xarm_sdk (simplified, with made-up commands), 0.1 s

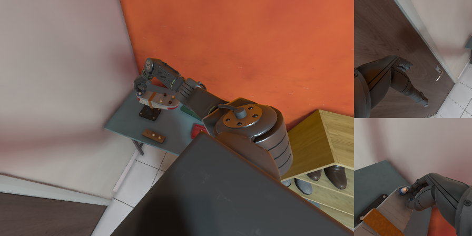R 655 -381 959, 0 1 -100, 89 46 0, 20, tips 13 23 105, 20 55 106, 5 56 105, -8 34 55, -18 33 50. L 367 434 1552, 0 0 -100, -100 0 0, 81, tips 13 10 103, 18 -89 104, 3 -89 105, -11 -90 102, -24 -88 86. Base. Head -50 54. Camera 101 -56 1523, 38 -44 -81, -76 -65 0
right.set_servo_cartesian([655.5, -380.7, 958.7, 179.8, -0.3, 117.4])
right.set_gripper_position(207)
right.move_thumb(13.0, 23.1, 104.9)
right.move_index(19.6, 55.0, 105.6)
right.move_middle(5.0, 55.7, 105.3)
right.move_ring(-8.4, 33.9, 55.2)
right.move_little(-18.2, 33.1, 50.2)
left.set_servo_cartesian([367.0, 434.0, 1552.3, 179.9, 0.0, -90.0])
left.set_gripper_position(850)
left.move_thumb(12.7, 10.3, 103.3)
left.move_index(17.7, -89.0, 104.3)
left.move_middle(3.3, -89.5, 105.3)
left.move_ring(-10.6, -90.1, 102.1)
left.move_little(-23.6, -87.9, 85.7)
base.move(0.0, 0.0, 0.0)
head.move(-49.5, 54.2)

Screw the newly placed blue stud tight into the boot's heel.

right.set_servo_cartesian([656.0, -380.4, 959.1, 179.8, -0.1, 117.4])
right.set_gripper_position(201)
right.move_thumb(12.9, 23.8, 104.7)
right.move_index(19.4, 55.2, 106.1)
right.move_middle(4.9, 55.8, 105.6)
right.move_ring(-8.4, 34.0, 55.3)
right.move_little(-18.0, 33.1, 50.3)
left.set_servo_cartesian([366.5, 434.3, 1552.3, 179.9, 0.1, -90.0])
base.move(-0.1, -0.1, 0.0)
